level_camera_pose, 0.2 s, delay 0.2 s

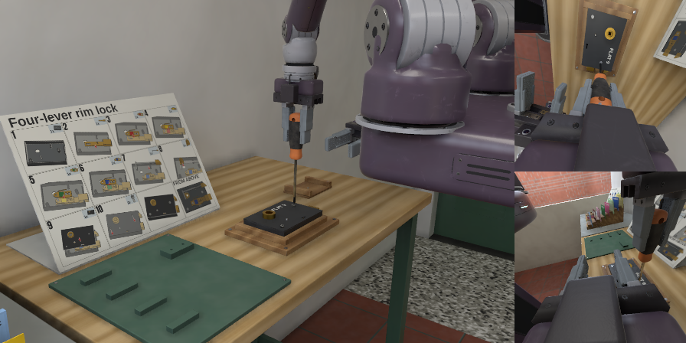R 179 245 1003, -73 11 -67, -68 -3 73, 50. L 89 235 1050, 0 100 -1, -81 1 59, 32. Base. Camera 424, 0 29 96, 100 -1 0
R545561501427511433432497573050 L522559513500600499419501559032 B500500500

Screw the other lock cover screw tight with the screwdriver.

L523561512499600499440500580022
